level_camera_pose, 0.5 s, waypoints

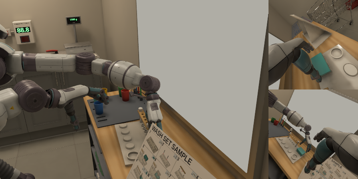R -190 413 846, 34 88 32, 66 -47 58, 119, tips 21 -14 152, 30 130 154, 6 130 154. L 62 652 1057, 3 100 1, -19 -1 98, 115, tips 21 10 153, 34 -126 155, 9 -125 155. Base. Camera 762, -2 36 93, 100 5 0
R452603461534588532566453558119t500500500i500500500m500500500 L516663514503600501481499598115t500500500i500500500m500500500 B500500500

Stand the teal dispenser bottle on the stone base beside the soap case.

L505654533502600501482499598115
